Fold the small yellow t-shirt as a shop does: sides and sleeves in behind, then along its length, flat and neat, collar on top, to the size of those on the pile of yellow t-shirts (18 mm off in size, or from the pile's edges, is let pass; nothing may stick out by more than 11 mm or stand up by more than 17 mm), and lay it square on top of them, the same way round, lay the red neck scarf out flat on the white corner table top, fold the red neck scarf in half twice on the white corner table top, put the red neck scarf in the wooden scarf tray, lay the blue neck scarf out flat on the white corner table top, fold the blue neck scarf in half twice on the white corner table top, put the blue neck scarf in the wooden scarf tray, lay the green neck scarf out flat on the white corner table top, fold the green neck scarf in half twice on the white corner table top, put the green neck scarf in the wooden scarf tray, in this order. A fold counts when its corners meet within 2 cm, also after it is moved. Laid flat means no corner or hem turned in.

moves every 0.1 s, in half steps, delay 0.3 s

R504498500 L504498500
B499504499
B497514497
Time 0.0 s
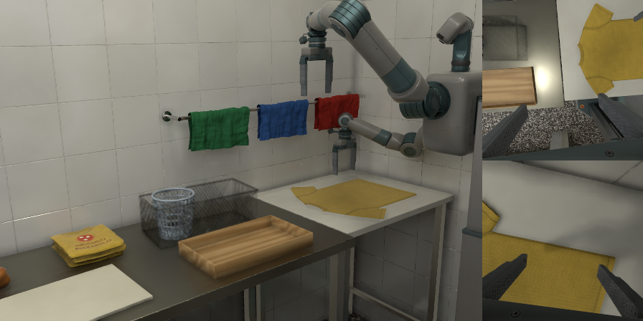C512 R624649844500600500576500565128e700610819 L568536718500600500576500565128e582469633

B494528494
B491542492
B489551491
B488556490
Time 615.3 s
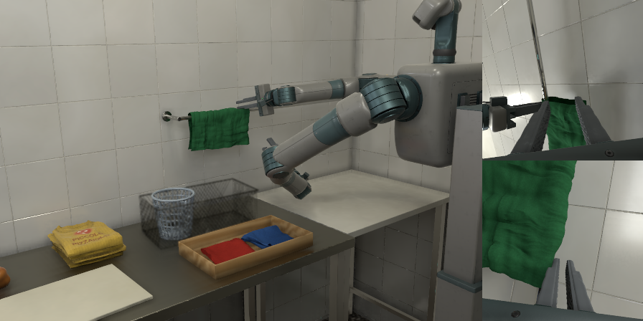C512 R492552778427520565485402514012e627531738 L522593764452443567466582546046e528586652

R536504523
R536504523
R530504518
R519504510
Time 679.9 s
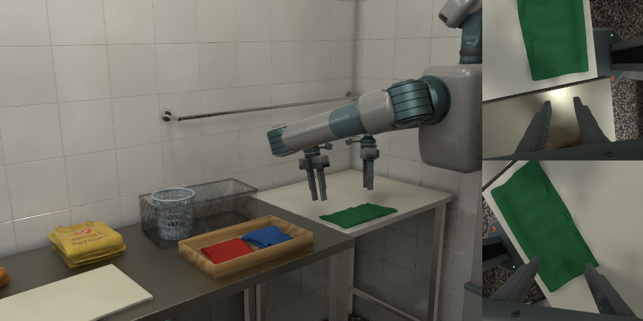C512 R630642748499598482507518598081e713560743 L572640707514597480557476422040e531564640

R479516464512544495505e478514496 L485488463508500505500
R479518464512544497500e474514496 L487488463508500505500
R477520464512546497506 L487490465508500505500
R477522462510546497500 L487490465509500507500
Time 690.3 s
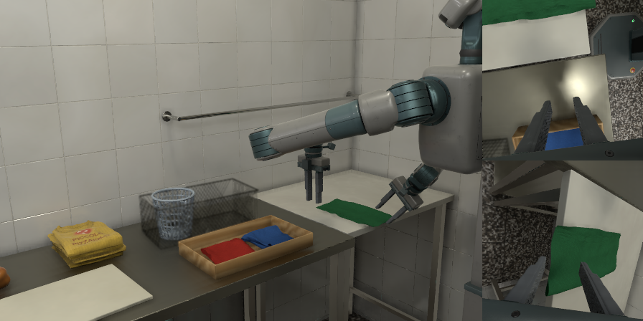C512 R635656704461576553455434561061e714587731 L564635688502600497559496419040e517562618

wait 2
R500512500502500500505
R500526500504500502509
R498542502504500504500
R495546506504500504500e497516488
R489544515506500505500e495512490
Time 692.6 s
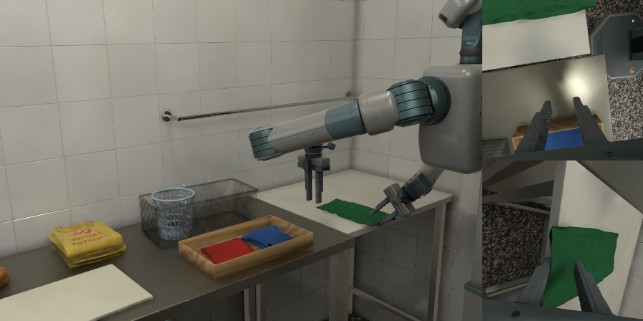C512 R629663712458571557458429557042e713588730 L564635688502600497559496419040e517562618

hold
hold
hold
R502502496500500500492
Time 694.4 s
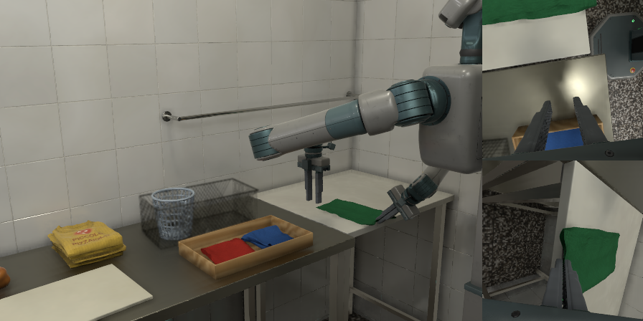C512 R632663708458570558459429556003e714590729 L564635688502600497559496419040e517562618

R504462498489500491500e494464525
R502446498485500489500e493450533
R500434498481500486500
R500428498477500484500
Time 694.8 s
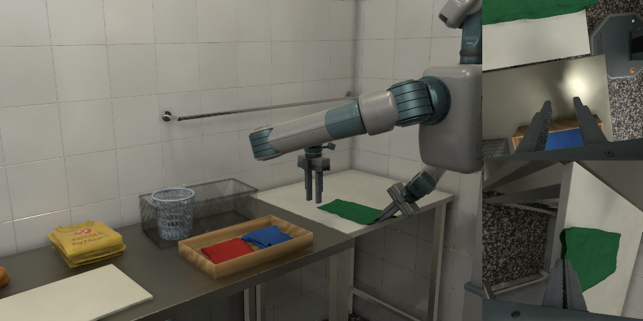C512 R632661708460573555457432559002e714589730 L564635688502600497559496419040e517562618

R500426498474500482500
R502426498474500480500
R502426498474500480500e487420537
R500424498474500480500e485416535
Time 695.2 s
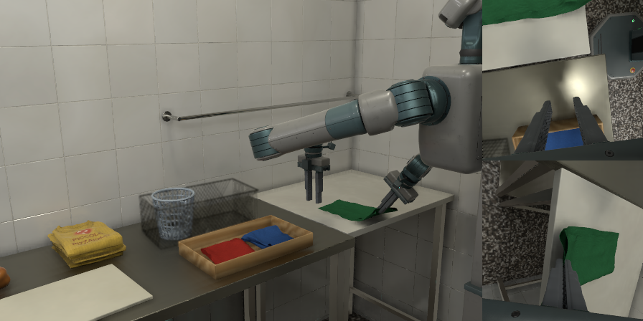C512 R632651708466581547452442566002e713581735 L564635688502600497559496419040e517562618

R500424498472500480500
R502426498472500480500
R504430496472500480500
R504436496474500480500
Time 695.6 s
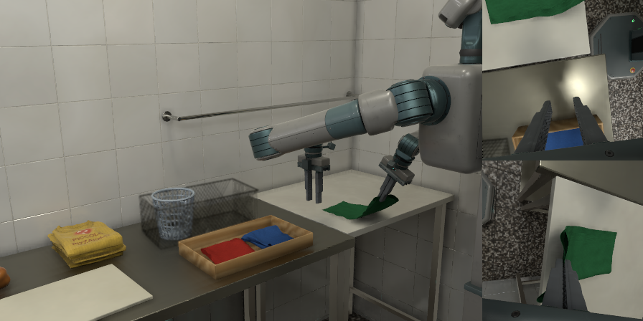C512 R632640708475590535447457573002e711569741 L564635688502600497559496419040e517562618

R503442494476500482500
R503454494479500484500
R503462494481500488500
R504472496485500489500
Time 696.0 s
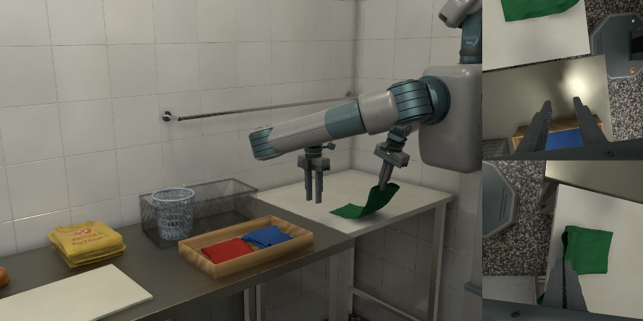C512 R632630708484596522443472577002e710557744 L564635688502600497559496419040e517562618

R504480496489500493500
R504486496494500495500
hold
R502496498
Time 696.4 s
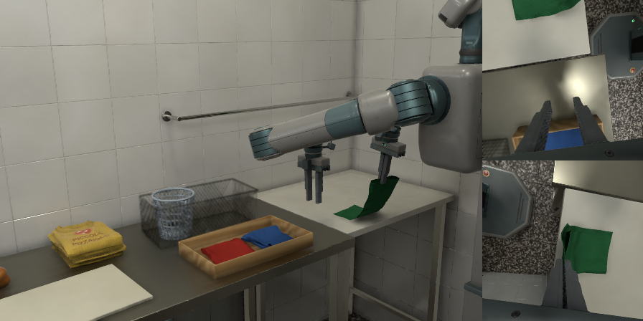C512 R633623707492599511441487580002e709550746 L564635688502600497559496419040e517562618

hold
hold
R500504500498500498500
R498510502494500497500
R496518504489500493500
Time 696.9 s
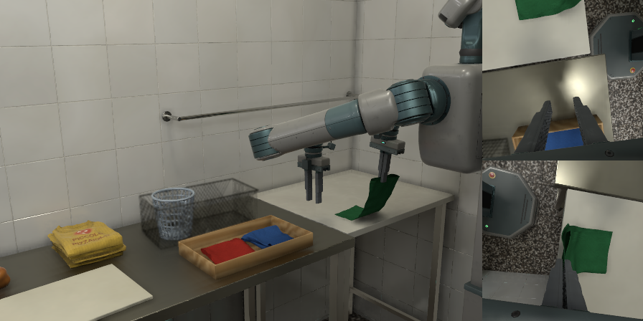C512 R633622707494599509441489580002e708549746 L564635688502600497559496419040e517562618

R493524511487500491500
R489532517483500487500
R486538523481500486500
R480540528479500486500
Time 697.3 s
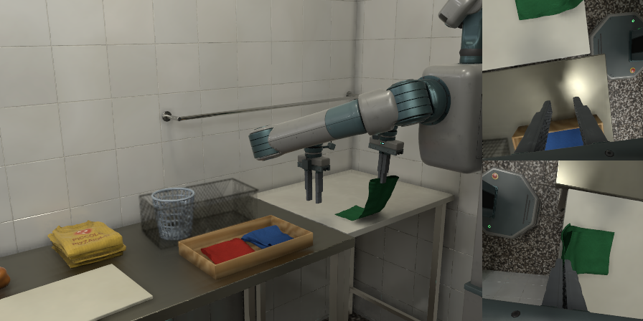C512 R632623708496600506441493580002e708550746 L564635688502600497559496419040e517562618

R479538532481500488500
R479538534483500487500
R479538536485500487500
R477540536485500487500
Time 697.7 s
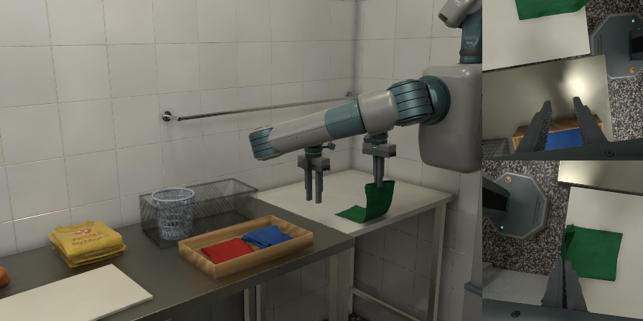C512 R630629711503600495441506580002e706552746 L564635688502600497559496419040e517562618

R477540536485500489500
R477540534485500489500
R479540534485500491500e451520488
R477540532487500491500e449518486
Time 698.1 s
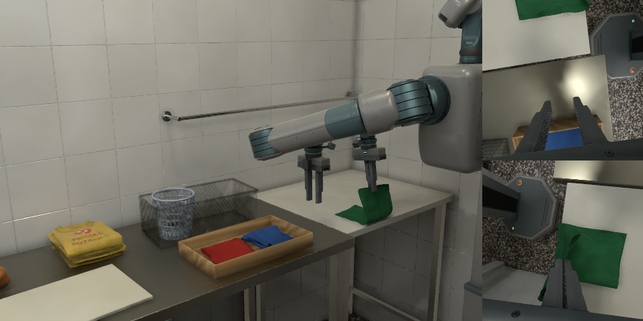C512 R626636717511598486442518579002e701555744 L564635688502600497559496419040e517562618

R477540534489500491500
R477540532489500491500
R477542532489500491500
R477540532489500493500
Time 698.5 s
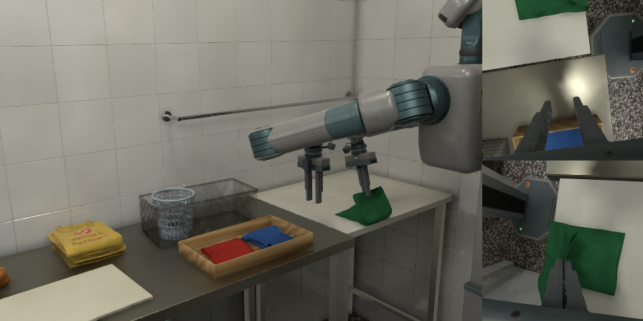C512 R623642722516596478443528577002e694558743 L563635688502600497559496419040e517562618

R478536530489500493500
R480532526492500495500
R486528521494500495500
R489522515496500494500
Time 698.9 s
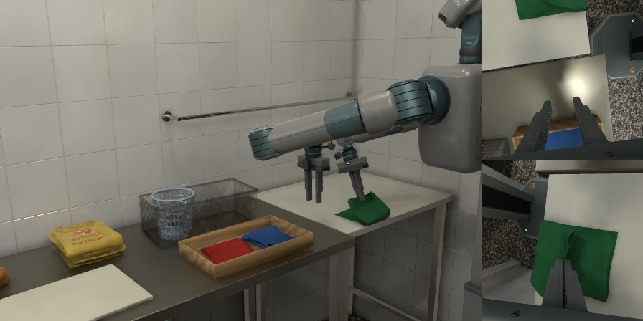C512 R618649728522593470445537575002e685562739 L563635688502600497559496419040e517562618

R493514511496500496500
R497508506
hold
hold
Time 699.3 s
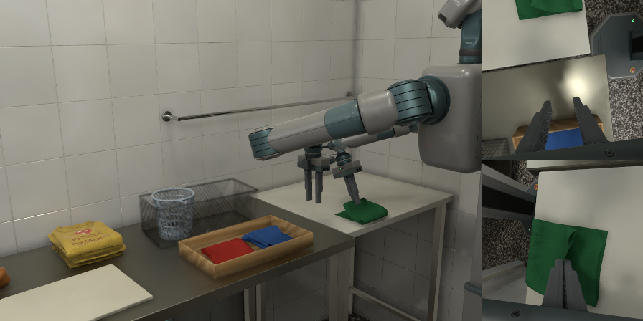C512 R615654732525590466446543573002e677566736 L563635688502600497559496419040e517562618

R502498500
hold
hold
R497506506498500498500
R493512513494500495500
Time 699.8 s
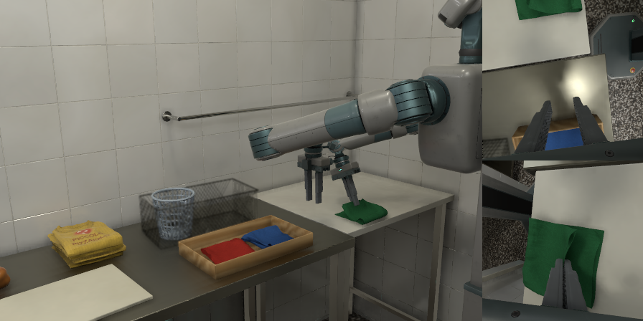C512 R614656733526590465447544572002e675566734 L563635688502600497559496419040e517562618

R489518517491500493500
R487518517491500493500
R489514513
R491508511
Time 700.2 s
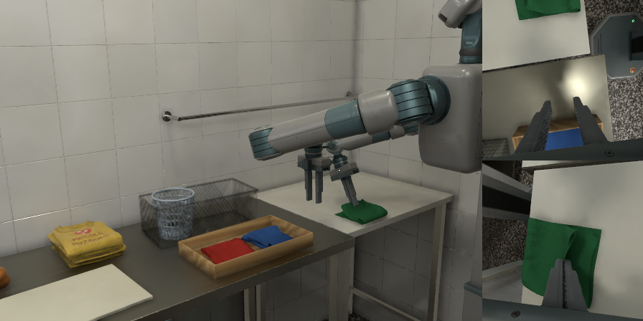C512 R613657735527589463447546571002e672567733 L564635688502600497559496419040e517562618

R497504506
hold
hold
hold
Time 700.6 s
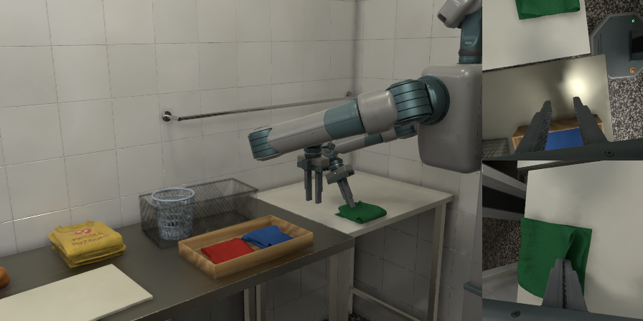C512 R611660738530587460449550570002e662569727 L563635688502600497559496419040e517562618

hold
hold
R504496498
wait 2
L508498499502494502500
R504496498 L516498501502488502505
L526498502502480504500
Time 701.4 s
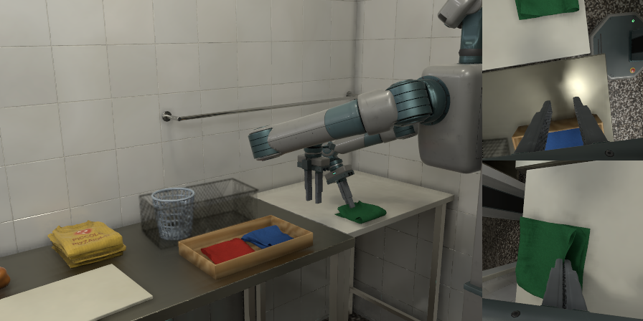C512 R611660738530587460449550570002e661569727 L563635688502600497559496419040e517562618

L535498505502474504504
L545500506504466506500e516510529
L553500510504460506504
L559500511504454506500
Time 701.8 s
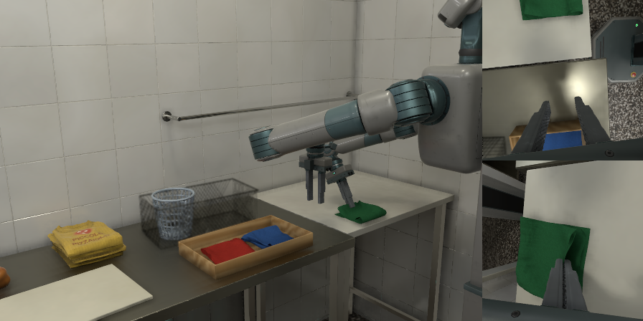C512 R611660738530587460449550570002e661569727 L566635688501600498565498424049e518562619

L559498511504452506505
L561500511504452506500
L561500513504452506505
L561502515506452505500
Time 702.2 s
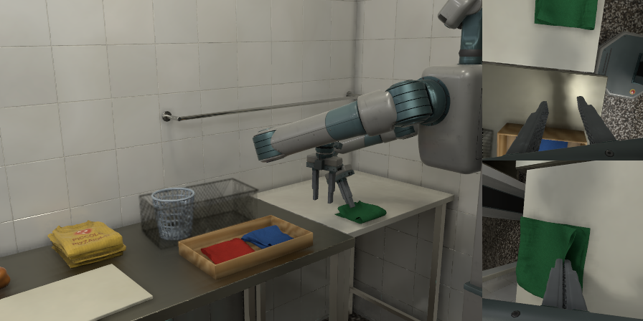C512 R611660738530587460449550570002e661569727 L572635690499600500578501437053e520564623

L562500517508454503505
L562502517512454501500
L562504517514454499505
L562506517516454497500
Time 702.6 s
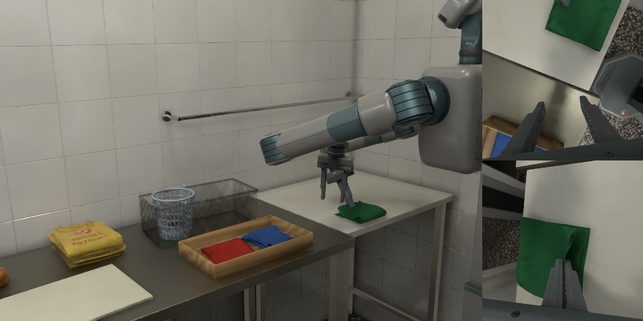C512 R611660738530587460449550570002e661569727 L583636693495600502593506464068e526569630

L560508517516454497505
L560508517516454495500
L560510519516454495505
L562512523516454497500
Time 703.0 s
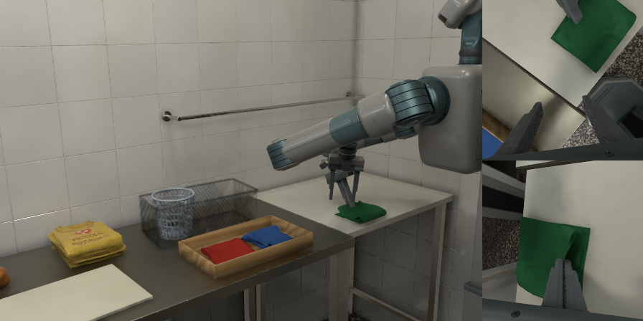C512 R611660738530587460449550570002e661569727 L593637696494599508599507489078e532574634

L562514527516454497506
L565516531518456497500
L565518535516456497505e562538527
L570522540514458497500e573536536
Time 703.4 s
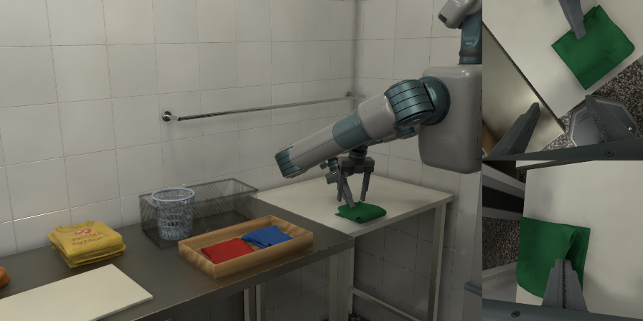C512 R611660738530587460449550570002e661569727 L602639699493599515599505515089e539581637

L572528546510460499503e582532541
L572532548506464499500
L568534546504470500500
L560532541502476500500
